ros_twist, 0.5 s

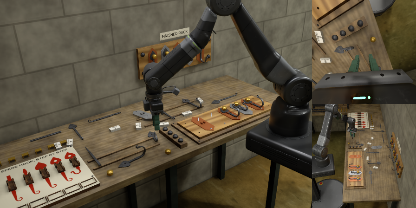R 439 365 918, 0 1 -100, -86 51 0, 28. Base. Camera -457 1108 1572, 69 -58 -43, -66 -75 -5

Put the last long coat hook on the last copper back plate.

twist: {linear: {x: 0.014, y: 0.198, z: -0.052}, angular: {x: 0.00, y: -0.02, z: 0.83}}
gripper: {position: 0.028}
cmd_vel: {linear: {x: 0.000, y: 0.000}, angular: {z: 0.000}}
